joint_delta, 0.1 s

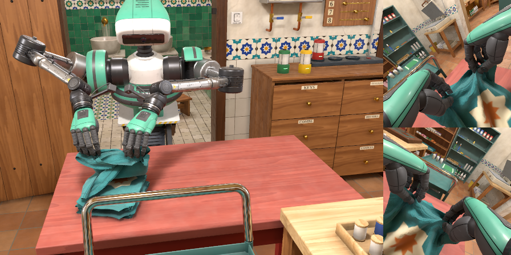R joints -34 132 45 109 73 -38 73, 611 -160 158, 15 19 -97, 99 1 15, 0, tips 15 47 121, 20 59 126, 5 57 125, -13 53 122, -28 55 109. L joints 105 25 -86 85 72 -52 44, 633 -56 156, 5 -24 -97, -89 43 -15, 2, tips 17 -41 123, 22 -59 126, 4 -59 125, -13 -53 122, -28 -54 109. Torso joints 174. Base. Camera 1705 15 644, -93 10 -36, 12 99 -1

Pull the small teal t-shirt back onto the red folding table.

R519484497535478487525500t503521489i500483493m500493497r500500500l500501500 L506519501540488490524498t502474487i499519493m500509496r500501500 B500500500
